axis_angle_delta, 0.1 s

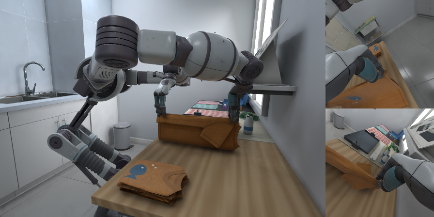R 737 -373 168, 1 2 -100, 29 96 3, 0, tips 20 46 153, 30 63 155, 6 61 153. L 418 -279 167, -1 -2 -100, 28 96 -2, 0, tips 20 -47 153, 29 -64 154, 3 -60 154. Base. Camera 430 -1160 358, 0 98 -19, 100 1 1

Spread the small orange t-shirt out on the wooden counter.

right position: 0.0 0.0 0.0; thumb: 0.6 3.3 -1.5; index: -0.2 -2.5 -1.2; middle: 0.1 -0.9 -0.5
left position: 0.0 0.0 0.0; gripper: 0.1; thumb: 0.6 -3.5 -1.6; index: 0.0 2.1 -1.0; middle: 0.3 0.9 -0.5
base: 0.0 0.0 0.0
